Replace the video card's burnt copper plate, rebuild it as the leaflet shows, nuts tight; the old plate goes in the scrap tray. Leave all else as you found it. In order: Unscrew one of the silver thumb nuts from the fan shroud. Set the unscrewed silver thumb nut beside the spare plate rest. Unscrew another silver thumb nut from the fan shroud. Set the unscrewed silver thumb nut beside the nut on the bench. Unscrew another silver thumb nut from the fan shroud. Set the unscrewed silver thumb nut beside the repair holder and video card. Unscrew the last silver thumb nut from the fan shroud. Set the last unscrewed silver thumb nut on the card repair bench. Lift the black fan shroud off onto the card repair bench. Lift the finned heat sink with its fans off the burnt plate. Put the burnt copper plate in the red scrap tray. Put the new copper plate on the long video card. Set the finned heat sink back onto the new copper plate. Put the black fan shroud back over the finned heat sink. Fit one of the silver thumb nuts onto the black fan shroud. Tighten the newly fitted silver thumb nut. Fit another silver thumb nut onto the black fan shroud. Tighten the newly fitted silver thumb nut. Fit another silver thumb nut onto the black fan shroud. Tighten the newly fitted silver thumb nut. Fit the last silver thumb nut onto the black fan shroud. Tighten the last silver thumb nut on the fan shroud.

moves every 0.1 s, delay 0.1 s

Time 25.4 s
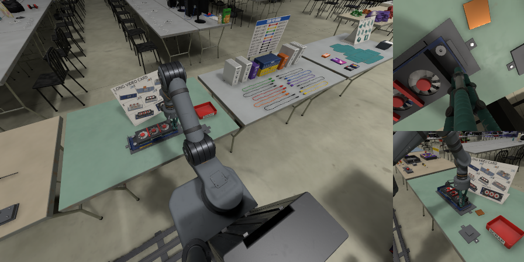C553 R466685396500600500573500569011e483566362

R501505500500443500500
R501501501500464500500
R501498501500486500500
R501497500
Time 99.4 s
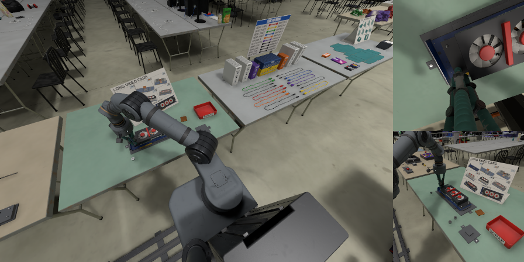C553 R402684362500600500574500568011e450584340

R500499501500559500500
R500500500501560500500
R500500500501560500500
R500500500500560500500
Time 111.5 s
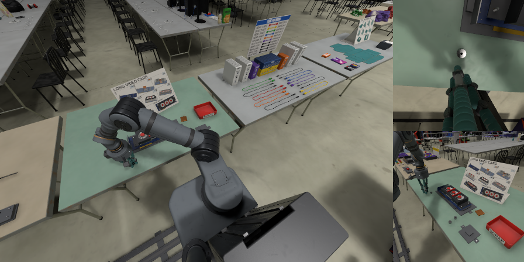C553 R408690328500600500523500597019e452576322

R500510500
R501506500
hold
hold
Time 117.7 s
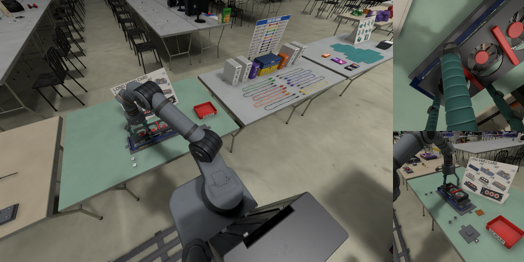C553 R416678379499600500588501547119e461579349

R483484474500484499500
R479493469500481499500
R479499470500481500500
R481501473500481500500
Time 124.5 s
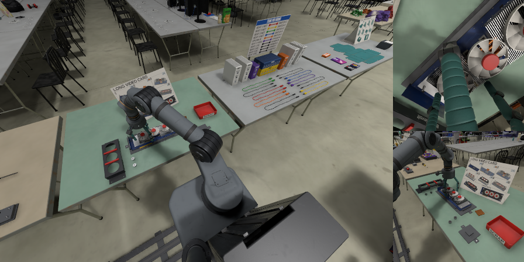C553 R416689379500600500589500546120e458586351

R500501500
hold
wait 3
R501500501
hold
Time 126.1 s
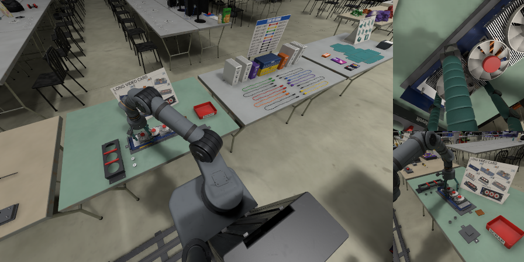C553 R416690379500600500589500546109e458587351

R500499500
R500495500
R500490500
R500484500
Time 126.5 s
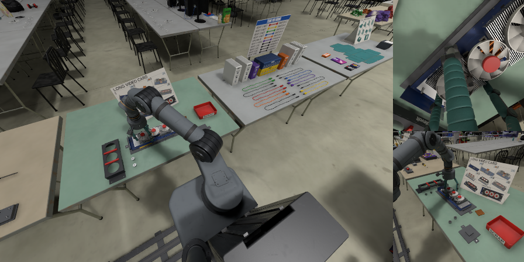C553 R416690379500600500589500547107e459586351

R501479498
R504474493
R509474484
R516482471e514476484
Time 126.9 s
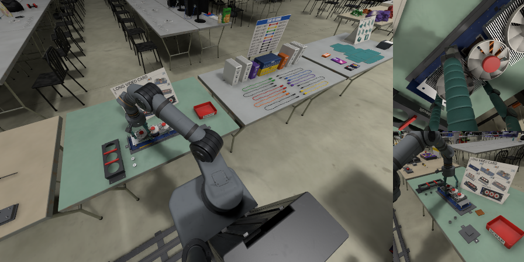C553 R417682378499600499589501546107e461580349

R523491459
R527497454
R527502453
R525510456
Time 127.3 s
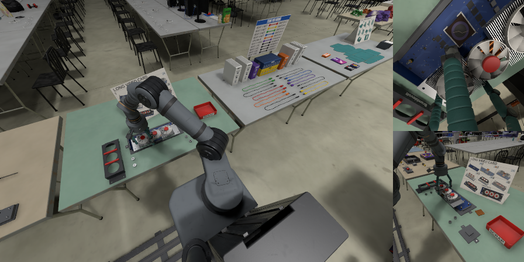C553 R425679362498600500589502547107e469569341

R522518461
R515525473
R509528485
R504524495
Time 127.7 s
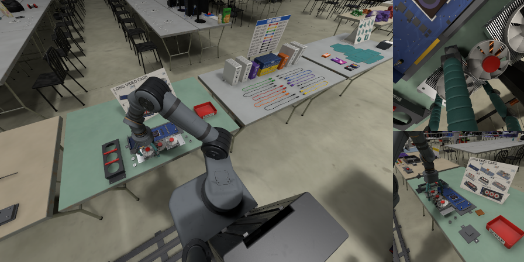C553 R433687346498600500589502546107e470568334

R502517499
R501509500
R501505499
R499503499
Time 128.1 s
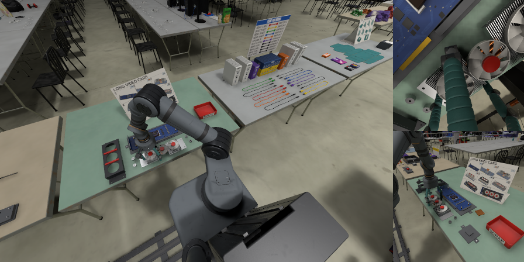C553 R435696345499600499589501546107e467573335

R499502500
hold
hold
R500502500500500500513
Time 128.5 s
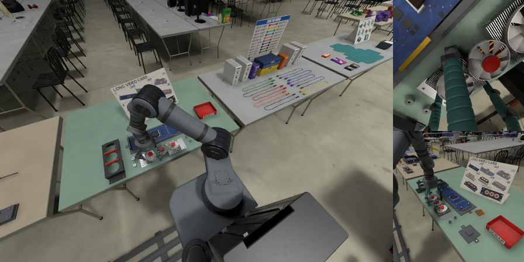C553 R434696345500600500589500547107e466574335

hold
hold
hold
hold
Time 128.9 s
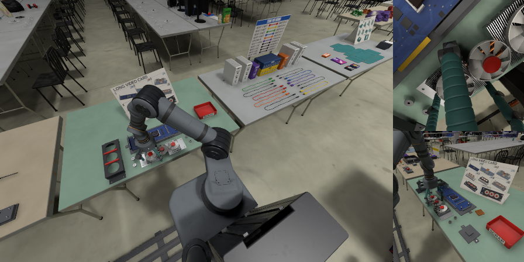C553 R434696345500600500589500546120e466574335

hold
R500496500
R500489500
R500480500
R500471500
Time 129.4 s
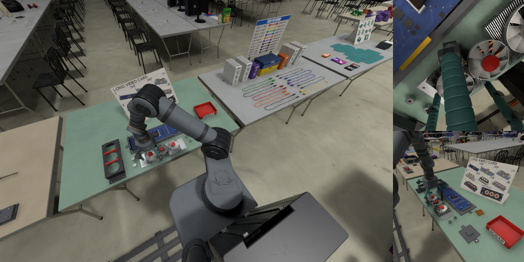C553 R434694345500600500589500547120e467572334

R498469509
R495474526
R491483540
R490493548
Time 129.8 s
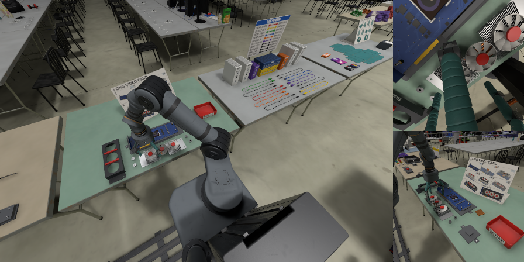C553 R433682350499600500589501547120e471566336

R489499549
R489500549
R490500545
R492502539
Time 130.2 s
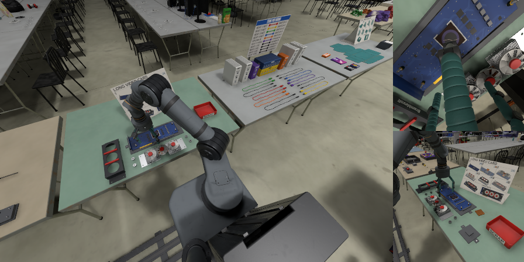C553 R429680370500600499589500547120e469571346

R494504529
R496507518
R498507509
R499504504
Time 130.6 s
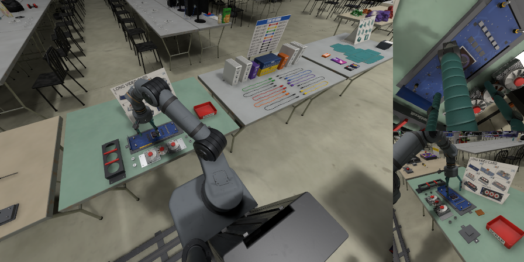C553 R426682383500600499589500546120e467578353

hold
hold
hold
R499505500500501500460
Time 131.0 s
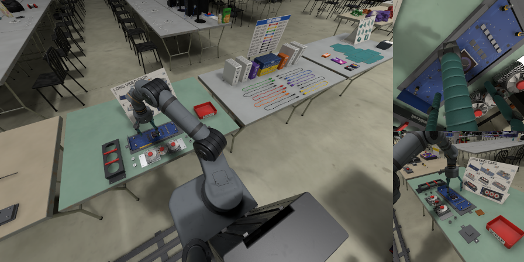C553 R426683384500600500589500546120e467579354

R499510499500501500460
R499513500500500500460
R500512500500500500460
R500509500500500501462
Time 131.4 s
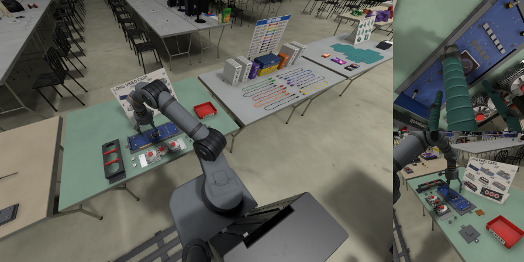C553 R426687384500600500589500546106e466581354

R500507500
R501507500
R500506500
hold
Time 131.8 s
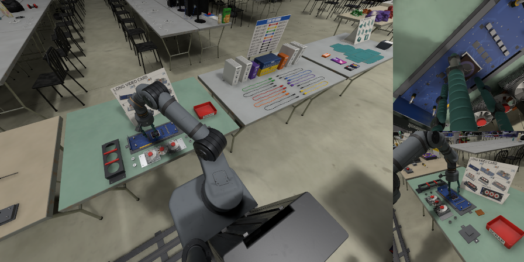C553 R426690384499600500589501546072e465583355

R499501500
hold
R500500500
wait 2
R500501500500500500476
hold
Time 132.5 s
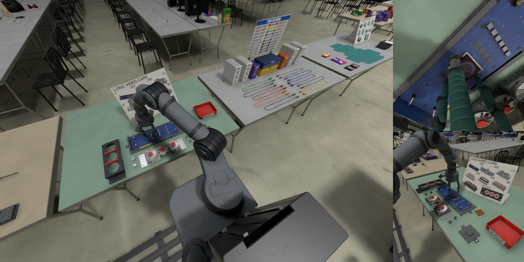C553 R426691384499600500589501546072e465584355

R500501500
hold
hold
R500499500
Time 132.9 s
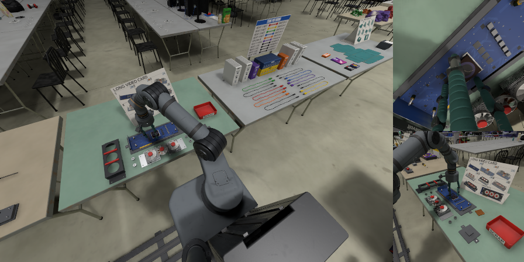C553 R426691384499600500589501546072e465584355

R500496500
R500491500
R502484501
R506479504
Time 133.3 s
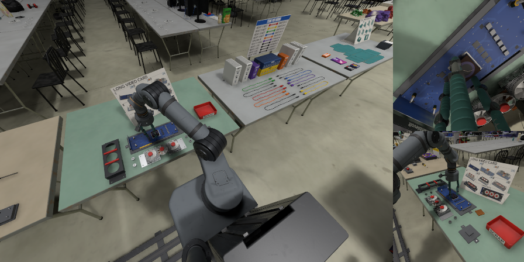C553 R426688384499600500589501546059e466583355

R517480510
R528483517500501499500
R537489524e529492512
R544494528
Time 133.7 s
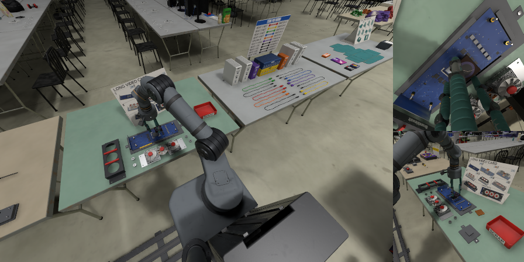C553 R435681390500600500589500545058e472577356

R548498530500501500500
R547499530
R547500530500501500500
R547500530
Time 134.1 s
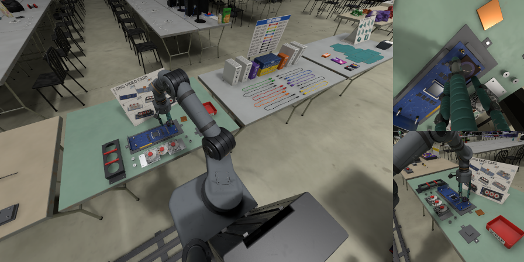C553 R455680403499600500590500544058e486575363

R547500530500501500500
R547499530
R547499530500501499500
R548500530500502499500
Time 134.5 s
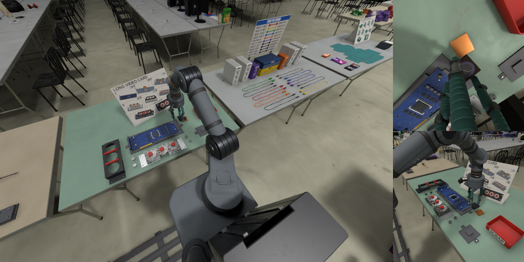C553 R475680416499600500590501543058e499576371

R548500530
R547500530501501500500
R547500530
R547500530
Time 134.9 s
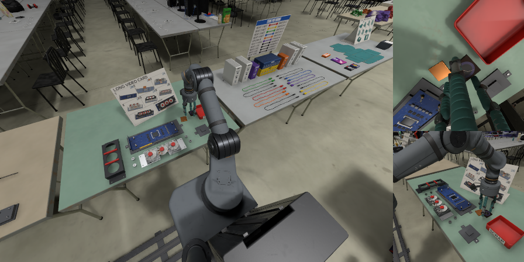C553 R496680429499600500591501541058e511580378

R546500530501501500500
R543500528
R537499524
R529500520
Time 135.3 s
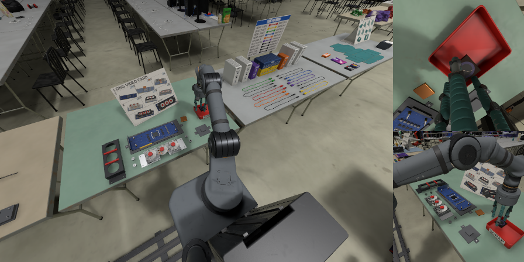C553 R516680441499600500591501541058e522589384

R521501515
R515502510
R507501505
R502500502
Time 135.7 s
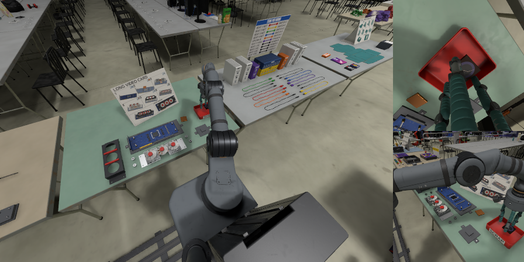C553 R524681446499600500591501540058e527601387

hold
hold
R500499500500501500500
hold
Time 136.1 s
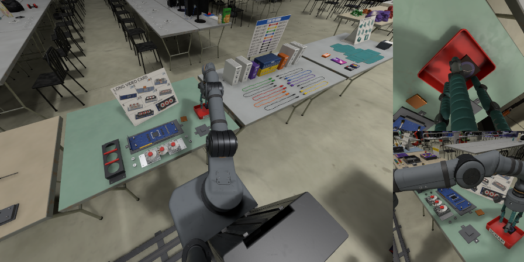C553 R524681446500600500591500540058e527603387

R499502499500500500500
R496507496500499500500
R495513494
R497520496500499500500
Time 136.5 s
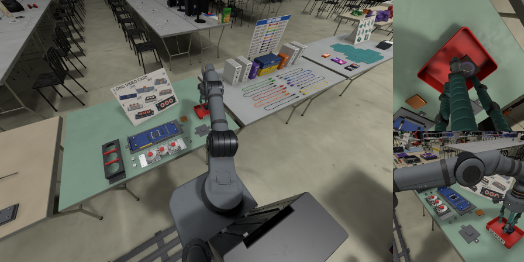C553 R523683445500600500591500541058e527601387

R500523499
R500521501
R500514501
R500508500
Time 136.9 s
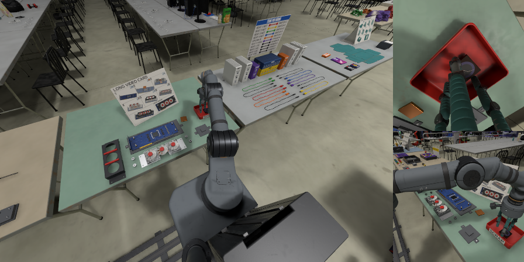C553 R523692445499600500591501541058e527604387

R501504500
R501502500
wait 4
R500502500500500500512
hold
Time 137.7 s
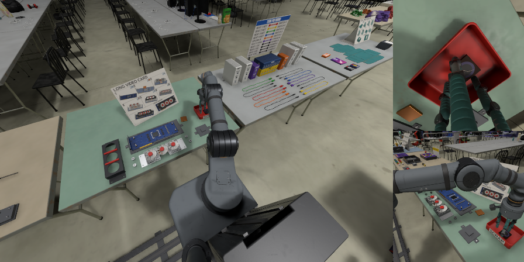C553 R523693445500600500591500541058e527606388

hold
hold
hold
hold
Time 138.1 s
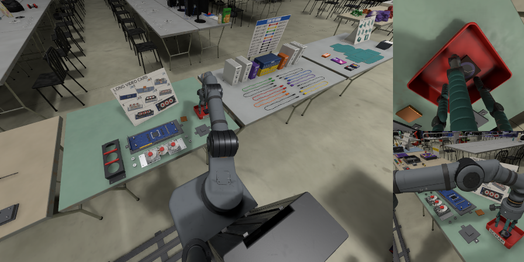C553 R523694445500600500591500541070e526606388

R501497501
R501489500
R499478500500499500500
R497468498500496500500
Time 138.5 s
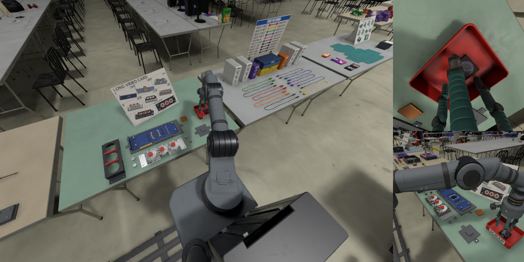C553 R523690445499600500591500541070e527604387

R488468493499489499500
R473478484499478499500
R461489478498469498500e480475488
R460496477498465498500e478482489
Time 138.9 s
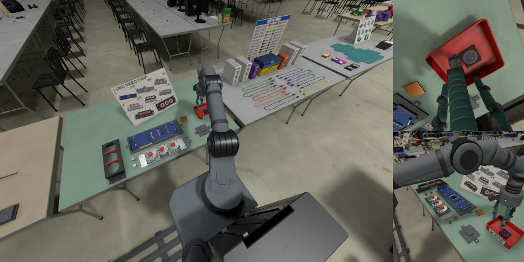C553 R515679441500600500579500562070e523592385

R464499479498464498500e477487490
R464500480499464498500
R464500480499465498500
R463500479499465498500
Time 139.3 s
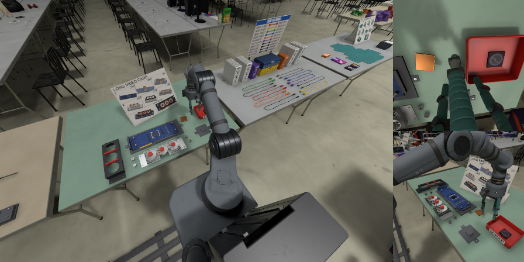C553 R499679432505600500535498594070e514585380

R463501480499466498500
R465503481500470499500
R471507484500477499500
R482510490500485499500
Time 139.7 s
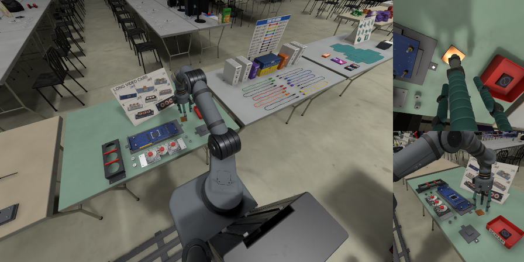C553 R484680423507600503488498599070e504581375

R491511496500491500500
hold
hold
hold
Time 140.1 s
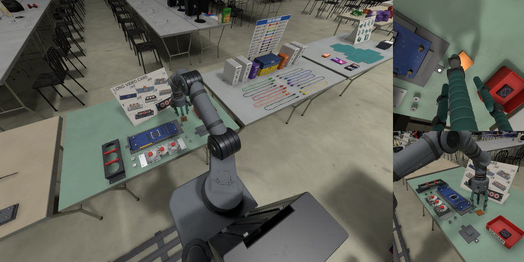C553 R480683421507600504477498597070e500582373

R500500499
hold
R500500500
R501502500499500501500
R503507500498500503500
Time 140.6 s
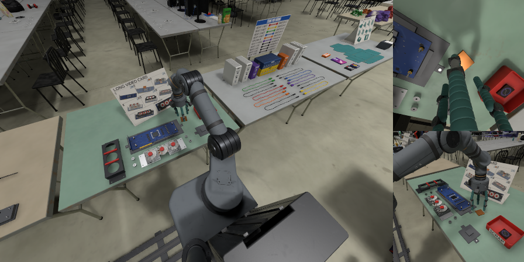C553 R480683421507600503477498597070e500582374

R505513500498500505500
R504518500498500505500
R501518500499500504500
R499516500
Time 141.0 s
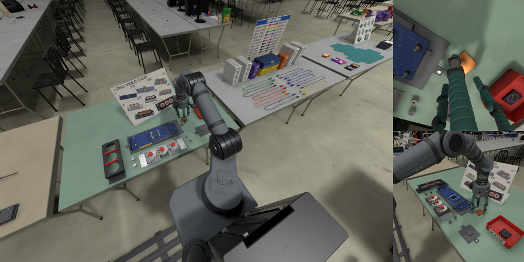C553 R481689421501600500477500597070e503585376

R499512500
R500509500500500500500
R500506500
hold
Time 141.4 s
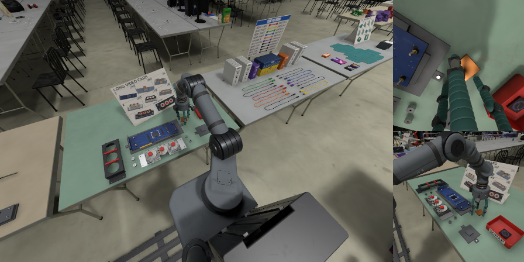C553 R481694421500600500477500597070e503588377

hold
hold
R501501500500500500478
hold
R500501500
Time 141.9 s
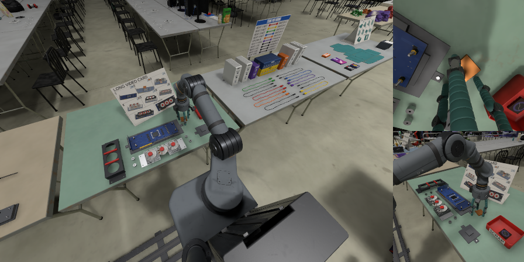C553 R481694421500600500477500597068e503589377

hold
hold
R500499500
R500493500
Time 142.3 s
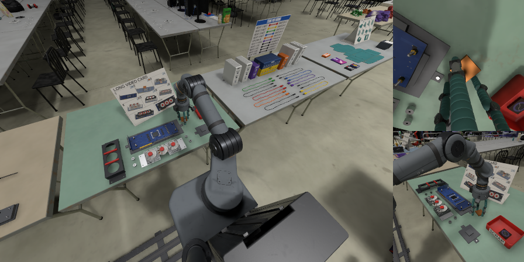C553 R481694421500600500477500597059e503589377

R499484500500501500500
R497475498500505500500
R492469494500511500500
R479469486500517500500
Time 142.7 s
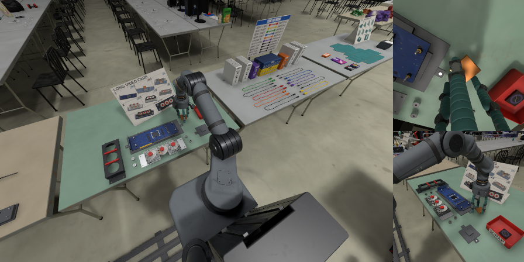C553 R480687421500600500482500598058e503585376

R467473478500523499500
R458483472499527499500e477490482
R455491470499530499500
R455497470500532500500
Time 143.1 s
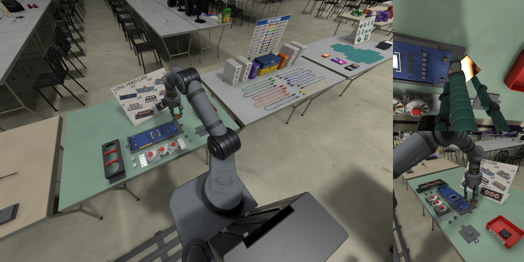C553 R466677411500600500518500598058e497577369

R455499470500533500500
R454500469500533500500
R453499469500532500500
R454500470500529500500
